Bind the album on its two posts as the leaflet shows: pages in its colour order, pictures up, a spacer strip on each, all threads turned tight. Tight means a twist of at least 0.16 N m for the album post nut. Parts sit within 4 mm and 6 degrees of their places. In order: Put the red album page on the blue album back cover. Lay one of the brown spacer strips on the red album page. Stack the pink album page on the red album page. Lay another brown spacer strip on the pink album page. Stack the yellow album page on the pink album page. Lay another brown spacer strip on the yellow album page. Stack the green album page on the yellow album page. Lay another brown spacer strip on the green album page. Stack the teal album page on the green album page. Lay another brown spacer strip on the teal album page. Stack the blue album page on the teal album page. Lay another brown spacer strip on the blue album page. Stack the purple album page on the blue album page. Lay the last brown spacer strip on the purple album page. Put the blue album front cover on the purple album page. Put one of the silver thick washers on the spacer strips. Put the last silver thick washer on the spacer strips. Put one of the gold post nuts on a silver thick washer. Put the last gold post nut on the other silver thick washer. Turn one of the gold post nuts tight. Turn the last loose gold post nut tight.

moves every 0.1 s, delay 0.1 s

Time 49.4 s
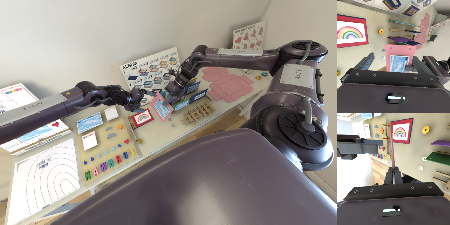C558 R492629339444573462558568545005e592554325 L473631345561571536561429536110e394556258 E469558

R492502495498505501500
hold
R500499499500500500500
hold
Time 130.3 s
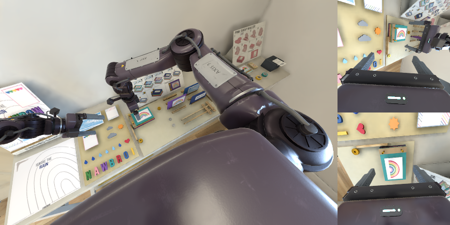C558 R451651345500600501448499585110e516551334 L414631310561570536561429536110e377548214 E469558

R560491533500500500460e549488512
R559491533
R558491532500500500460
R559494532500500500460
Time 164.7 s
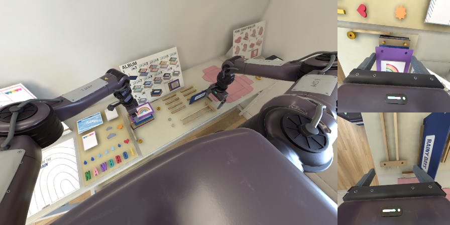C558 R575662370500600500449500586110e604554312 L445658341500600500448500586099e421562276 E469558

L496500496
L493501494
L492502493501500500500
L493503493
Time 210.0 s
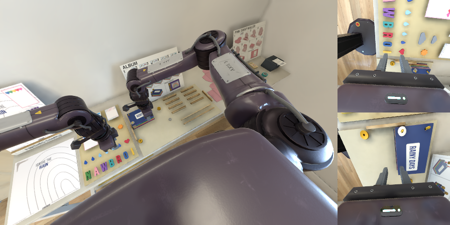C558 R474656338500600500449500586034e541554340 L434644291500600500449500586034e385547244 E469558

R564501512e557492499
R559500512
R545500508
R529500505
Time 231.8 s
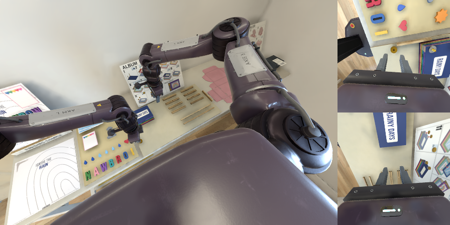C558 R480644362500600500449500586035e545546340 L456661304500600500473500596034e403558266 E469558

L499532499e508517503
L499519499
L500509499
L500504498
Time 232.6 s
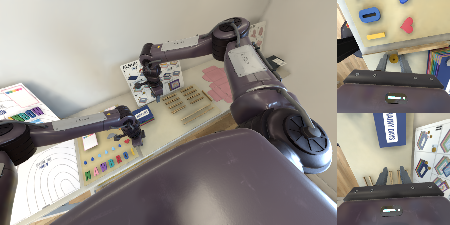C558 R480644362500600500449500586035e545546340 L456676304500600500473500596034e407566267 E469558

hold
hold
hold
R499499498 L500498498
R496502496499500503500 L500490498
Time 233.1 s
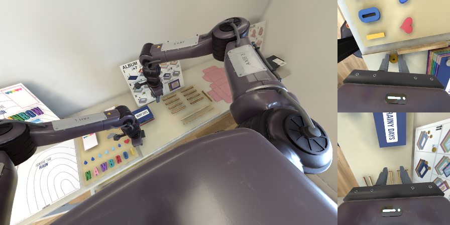C558 R480644362500600500449500586035e545546340 L456676304500600500473500596024e407566267 E469558

R491506493497500506500 L499479499
R483511488493499512500 L500462500500499500500
R475516484490499517500 L499450501500495500500e491472497
R472519483488500520500 L495461509500481500500
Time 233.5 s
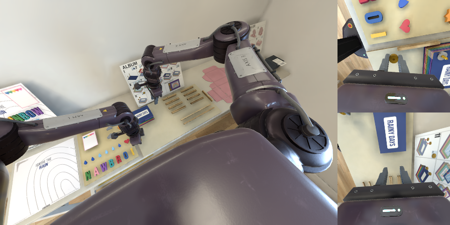C558 R475647359490599494448500586035e548550340 L456667304500600500473500596024e404561266 E469558

R471519482488500521500e510526498 L490479517500466500500
R475520485490500518500e505523497 L486493524499455500500
R480520488493500513500 L485499526499450500500
R487519492496500507500 L485501527500448500500
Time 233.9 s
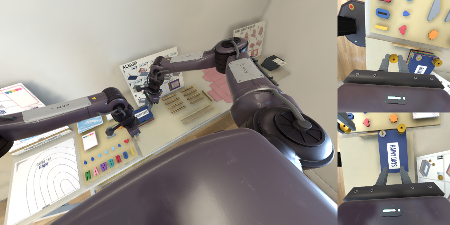C558 R463657352461589476448500586035e551563340 L451656313500600499426501567024e403559265 E469558

R494516495499500503500 L485501526501448501500e509509506
R498512496 L486500525501449501500e512501509
R500508497 L487499525501451500500e512502508
L488499521500458500500
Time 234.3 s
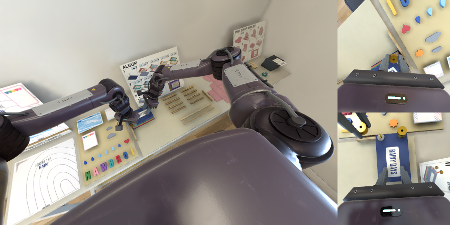C558 R460663350457587474448500585035e551566339 L446656323500600500400500504024e407561267 E469558

L490500516500467500500
L493500511501477500500
L496500506501486500500
L497499503500493500500
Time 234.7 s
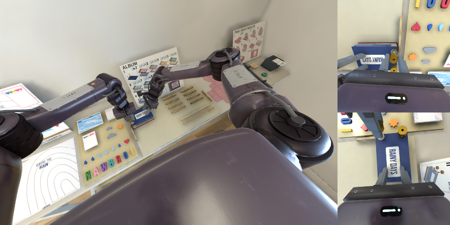C558 R460664350457586474448500585035e550566339 L441657332500600500413500451024e410564269 E469558

L498499501500496500500
hold
hold
L499499499
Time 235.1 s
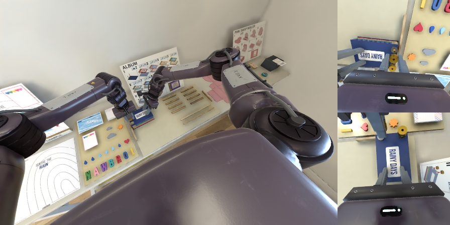C558 R460664350457586474448500585035e550566339 L441657333500600500415500447024e410564270 E469558

hold
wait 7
L501500497500496500500
L502501496500491500500
L502503494500488500500
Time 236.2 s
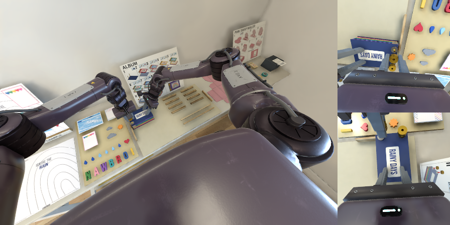C558 R460664350457586474448500585035e550566339 L441657333500600500417500445024e410565270 E469558

L502503493500486500500
L502502494500489500500
L501501496500493500500
L501500497500495500500
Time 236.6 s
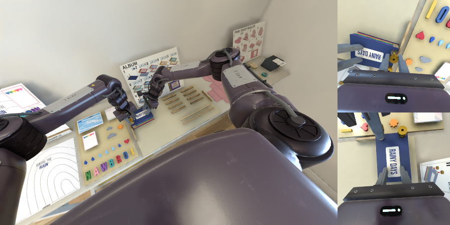C558 R460664350457586474448500585035e550566339 L442658331500600500429500430024e410567269 E469558

L500500497500497500500
hold
L500500499500499500500
L500501499
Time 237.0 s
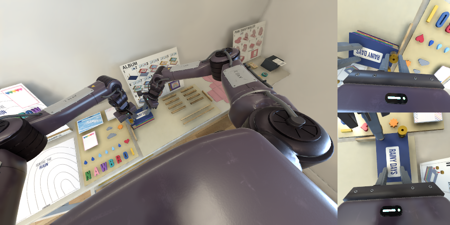C558 R460664350457586474448500585035e550566339 L442658330500600499432500427024e410568268 E469558

L500503499
hold
hold
hold
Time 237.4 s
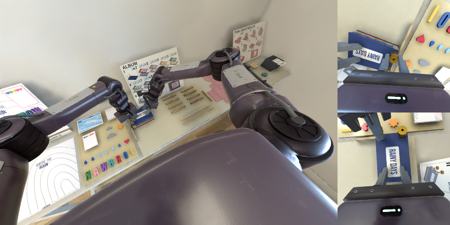C558 R460664350457586474448500585035e550566339 L442660330500600499432499426024e410568269 E469558

L499500498
L499502498
L499503499
L499504499
L500505498
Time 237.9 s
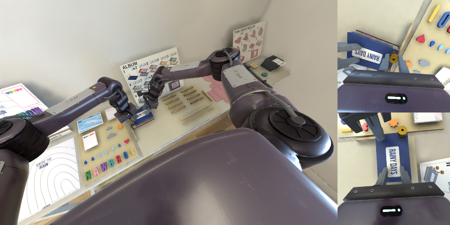C558 R460664350457586474448500585035e550566339 L442661330500600499432500426024e410569269 E469558

L500506498
hold
hold
hold
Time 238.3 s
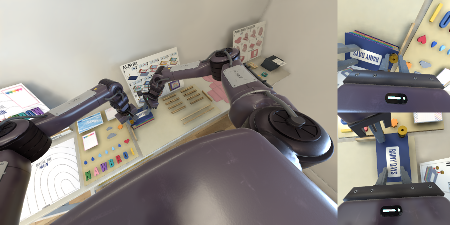C558 R460664350457586474448500585035e550566339 L442662330500600499432500426024e410570268 E469558

hold
L499500499500524500500e502492503
L499500499500547500500
L499500499500555500500
L499500499500555500500e505486506
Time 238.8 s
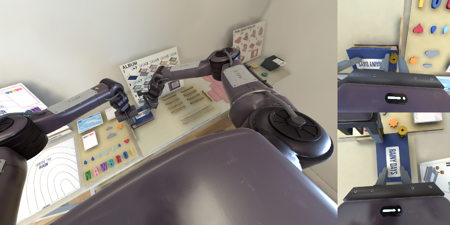C558 R460663351457586474448499585035e550566339 L442662330500600500407500464024e410566270 E469558

L499500499500555500500
L500500499500555500500
L500500499500555500500e507486506
L500500499500555499500
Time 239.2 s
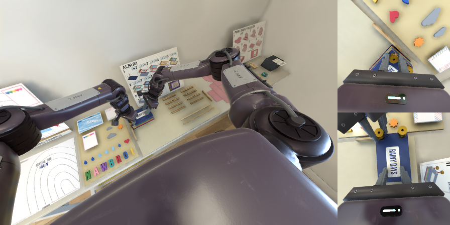C558 R460664351457586474448500585035e550566339 L442662330500600500416500555024e412559272 E469558

L500500499500555500500
L500500499500555500500e509486505
L500500499500555500500
L500500499500555500500
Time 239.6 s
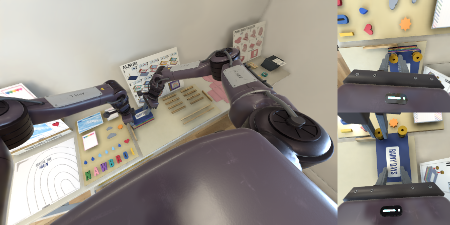C558 R460664351457586474448500585035e550566339 L442662330500600500485500599024e415552274 E469558

L500500499500555500500e505498502
L500500499500555500500e500504501
L500500499500555500500e500504501
L500500499500555500500e501503501
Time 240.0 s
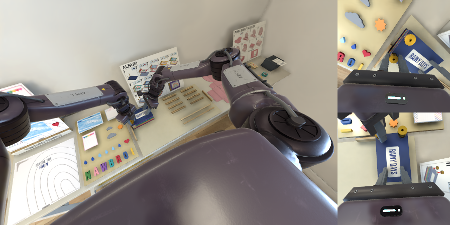C558 R460664351457586474448500585035e550566339 L442662330500600500564500577024e415551274 E469558

L500500499500555500500e501501502
L500500499500554500500e503502501
L500500499500555500500e501502502
L500500499500555500500e501502502
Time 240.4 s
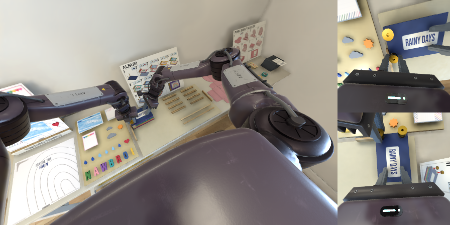C558 R460664351457586474448500585035e550566339 L442663330500600500600500504024e415551274 E469558

L500500498500555500500e501502501
L500500498500555500500e501502501
L500500498500555500500e503501501
L500500498500555500500e502500502
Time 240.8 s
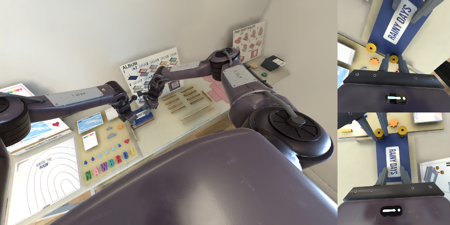C558 R460664350457586474448500585035e550566339 L442663330500600500577500436024e415551274 E469558

L500500498500555500500e503502501
L499500498500555500500e501504500
Re496502500 L499500499500555500500
L499500499500552500510e509493504
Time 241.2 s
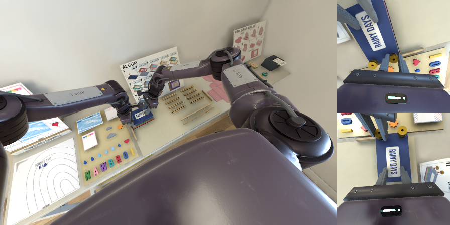C558 R460663351457586474448500585035e550566339 L442662330500600500494500400024e416548274 E469558

L499501499500532500500
L499500499500511500500
hold
hold
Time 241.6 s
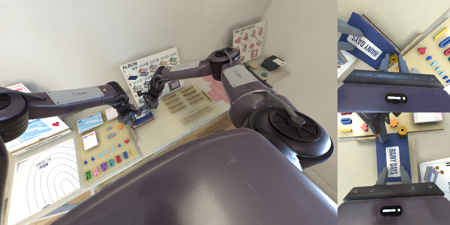C558 R460664351457586474448500585035e550566339 L442663330500600500465500406033e417548275 E469558

L500500499
hold
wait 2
L499499499500475500500
L499499499500450500500
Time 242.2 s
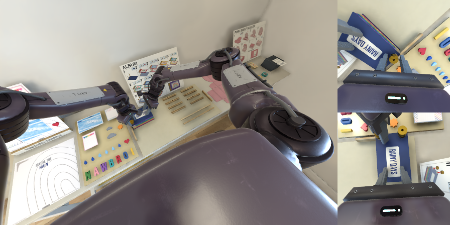C558 R460664350457586474448500585035e550566339 L442663330500600500480500402034e417549274 E469558

L499500498500442500500
L499500498500441500500
L500500499500441500500
L500499499500441500500
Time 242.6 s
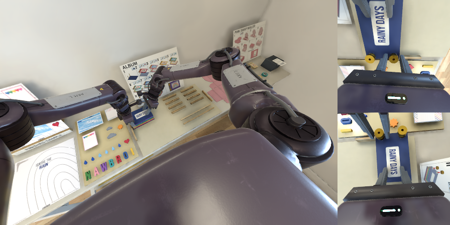C558 R460664350457586474448500585035e550566339 L442663330501600500564500423034e412557272 E469558

L500499499500442501500
L499500499500441501500
L499500499500441500500
L499499498500442500500
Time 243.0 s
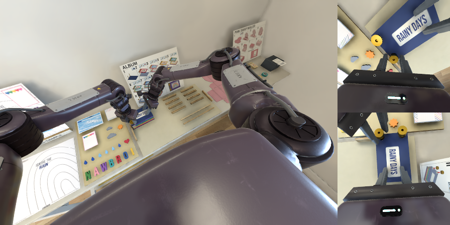C558 R460664350457586474448500585035e550566339 L442663330500600500600500502034e411564270 E469558

L500499498500442500500
L500500499500441500500
L500500499500441500500
L500499498500441500500e502506500
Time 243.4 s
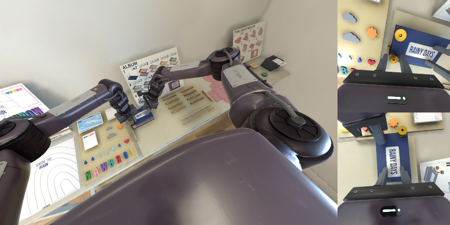C558 R460664350457586474448500585035e550566339 L442663330500600500561500580034e410571268 E469558

L499499498500441501500e502498502
L500499499500441501500e503499502
L500499499500441500500e503500502
L500499499500441500500e502500500
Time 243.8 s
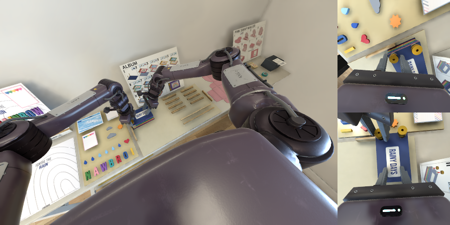C558 R460663350457586474448500585035e550566339 L442662330500600500486500599034e410570268 E469558

L499500499500441500500e502500501
L500500498500442500500e502500501
L500499499500441500500e502500501
L500499499500445500466e503500502
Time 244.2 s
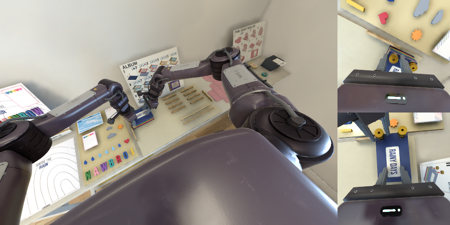C558 R460664350457586474448500585035e550566339 L442662330500600500409500541034e410570268 E469558

L500499499500466500500
hold
L499500498500498500500
hold
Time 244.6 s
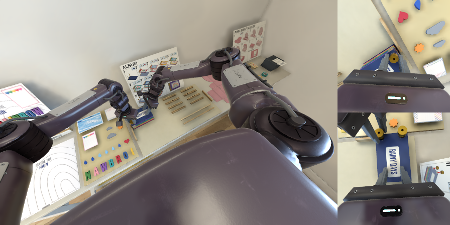C558 R460664350457586474448500585035e550566339 L442662330500600500401500512025e410571268 E469558

hold
L499500498500505500500
L499500498500525500500e502492503
L499500498500547500500
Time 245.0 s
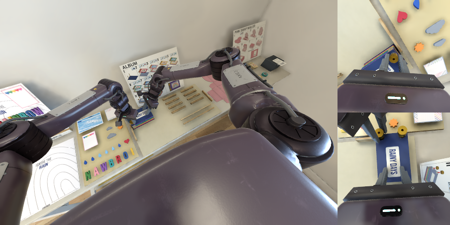C558 R460664350457586474448500585035e550566339 L442663330500600500404500528025e410569268 E469558

L499500498500557500500
L499500498500559500500
L499500498500559500500e505484507
L499500498500560500500
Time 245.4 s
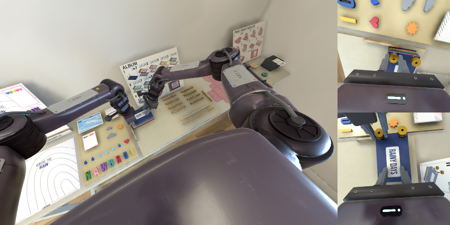C558 R460664351457586474448499585035e550566339 L442663330500600500460500592025e411563270 E469558

L499500499500560500500
L499500499500559500500
L499500499500559500500
L499500499500559500500e510483507
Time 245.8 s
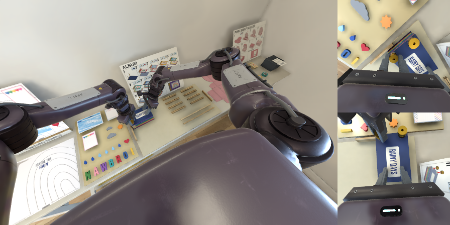C558 R460664351457586474448499585035e550566339 L442662330500600500547500588025e413556272 E469558

L499500499500559500500
L499500499500559500500
L499500499500558500500
L499500499500558500500e505494503
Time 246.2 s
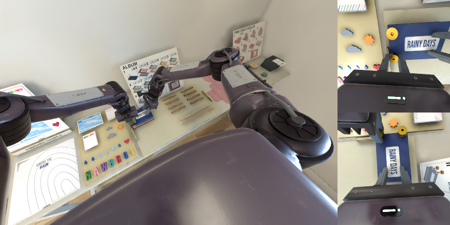C558 R460664351457586474448499585035e550566339 L442663330500600500598500518025e417549274 E469558

L499500499500559500500e501501501
L500500499500559500500e500503501
L500500499500559500500e501503501
L500500499500559500500e501503501
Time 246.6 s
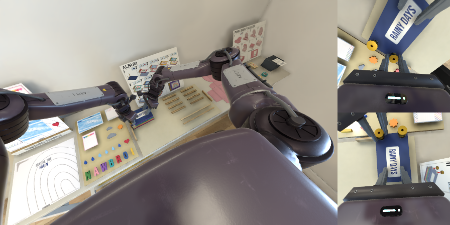C558 R460664351457586474448500585035e550566339 L442663330500600500575500434025e417549274 E469558

L500500499500559500500e501502501
L500500499500559499500e505499502
L500500499500559500500
L500500499500555500510
